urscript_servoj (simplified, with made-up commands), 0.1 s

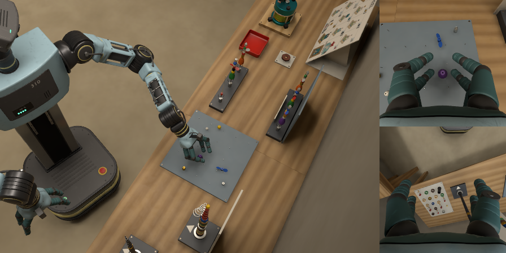R joints 129 33 -111 81 -59 97 134, 500 -172 1132, 0 0 -100, 0 100 0, 112, tips 19 -66 131, 19 66 131, -19 66 131, -19 -66 131. L joints 14 51 -19 101 24 -60 132, 587 402 844, 68 19 -71, 27 -96 0, 34, tips 19 25 131, 19 -25 131, -19 -25 131, -19 25 131. Torso joints 665. Base. Camera 966 -86 2239, -32 34 -88, 66 75 5
right: servoj([2.2559, 0.5813, -1.9332, 1.4209, -1.0245, 1.6997, 2.3412])
right: rq_move(0)
right: set_thumb([0.019, -0.066, 0.131])
right: set_index([0.019, 0.066, 0.131])
right: set_middle([-0.019, 0.066, 0.131])
right: set_ring([-0.019, -0.066, 0.131])
left: servoj([0.2503, 0.8824, -0.3239, 1.7568, 0.4164, -1.0524, 2.3039])
left: rq_move(177)
left: set_thumb([0.019, 0.025, 0.131])
left: set_index([0.019, -0.025, 0.131])
left: set_middle([-0.019, -0.025, 0.131])
left: set_ring([-0.019, 0.025, 0.131])
set_torso([0.665])
set_base([0.000, 0.000, 0.0000])

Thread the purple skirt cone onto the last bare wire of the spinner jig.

left: servoj([0.2344, 0.8624, -0.3348, 1.7246, 0.3888, -1.0129, 2.3084])
set_base([0.000, 0.000, -0.0001])
